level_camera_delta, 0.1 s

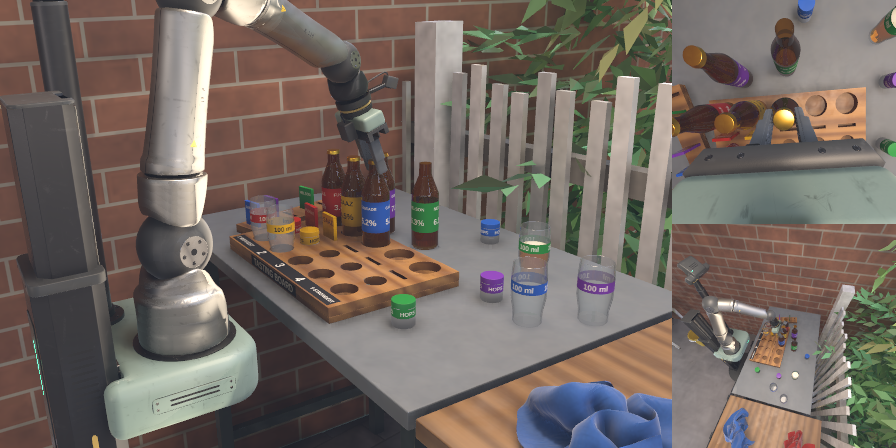R 70 326 1350, 29 94 17, 50 0 -86, 30. Base. Camera 522, -1 32 95, 100 3 0

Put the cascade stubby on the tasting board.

R500503500500500500490
